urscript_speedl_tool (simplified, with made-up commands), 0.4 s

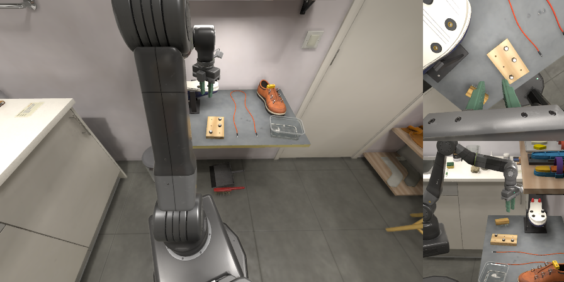R -23 414 656, 0 100 0, 82 0 -57, 31. Camera 608, 0 75 66, 100 0 0

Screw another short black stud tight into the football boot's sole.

speedl(in_tool([-0.075, 0.078, 0.055, 0.01, 0.01, -0.68]), a=5)
rq_move(183)
